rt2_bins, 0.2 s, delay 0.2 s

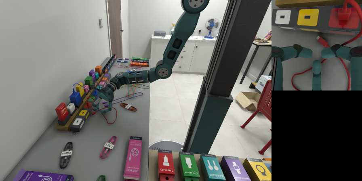R 510 203 27, 35 46 -82, -14 -84 -53, 20, tips 0 -19 136, 16 9 136, -16 9 136. Base. Camera 107 762 580, 24 -81 -53, -96 -30 1

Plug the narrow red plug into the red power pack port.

0 129 127 128 128 138 127 220 128 128 128 128 128 128 128 128 128 128 128 128
